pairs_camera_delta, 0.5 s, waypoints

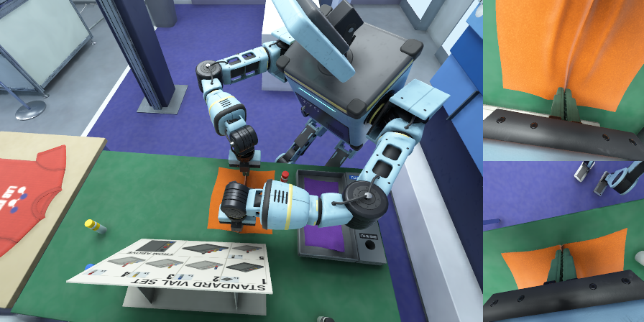R 17 45 866, 5 55 83, 100 4 -9, 2. L -8 219 752, 4 56 83, 100 5 -8, 2. Base. Camera 760, -4 -55 -83

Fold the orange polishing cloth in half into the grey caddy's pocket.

R: position x=+0 y=-6 z=-9 rotation rx=+0.1 ry=+0.0 rz=+0.0 grip=-1 | L: position x=-2 y=-7 z=-10 rotation rx=+0.2 ry=-0.1 rz=+0.1 grip=-2 | base forward=+0 left=+0 turn_left=+0.0
